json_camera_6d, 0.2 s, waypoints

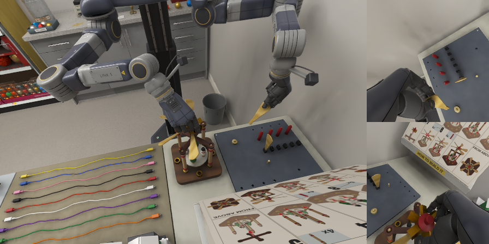R 27 8 601, 30 48 83, 54 63 -56, 33, tips 15 13 125, 15 80 125, 6 43 74, -10 41 66, -21 39 60. L 307 -62 648, -34 68 65, -85 7 -52, 0, tips 15 -41 124, 23 -54 126, 6 -54 125, -10 -43 56, -22 -41 51. Base. Camera 708, -9 -65 -76
{"right": {"position": [0.027, 0.008, 0.601], "rotation": [0.785, -0.616, 0.068, 0.541, 0.628, -0.559], "gripper": 0.033, "thumb": [0.015, 0.013, 0.125], "index": [0.015, 0.080, 0.125], "middle": [0.006, 0.043, 0.074], "ring": [-0.010, 0.041, 0.066], "little": [-0.021, 0.039, 0.060]}, "left": {"position": [0.307, -0.062, 0.648], "rotation": [0.393, 0.732, -0.556, -0.854, 0.065, -0.517], "gripper": 0.000, "thumb": [0.015, -0.041, 0.124], "index": [0.023, -0.054, 0.126], "middle": [0.006, -0.054, 0.125], "ring": [-0.010, -0.043, 0.056], "little": [-0.022, -0.041, 0.051]}, "base": [0.000, 0.000, 0.000]}

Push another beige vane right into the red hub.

{"right": {"position": [0.028, 0.007, 0.600], "rotation": [0.757, -0.646, 0.097, 0.585, 0.604, -0.542], "gripper": 0.033, "thumb": [0.015, 0.014, 0.125], "index": [0.015, 0.079, 0.125], "middle": [0.006, 0.043, 0.074], "ring": [-0.010, 0.041, 0.066], "little": [-0.021, 0.039, 0.059]}, "left": {"position": [0.288, -0.064, 0.649], "rotation": [0.444, 0.741, -0.504, -0.763, 0.018, -0.646], "gripper": 0.000, "thumb": [0.016, -0.053, 0.120], "index": [0.022, -0.048, 0.123], "middle": [0.006, -0.048, 0.122], "ring": [-0.010, -0.043, 0.056], "little": [-0.021, -0.041, 0.051]}, "base": [0.000, 0.000, 0.000]}
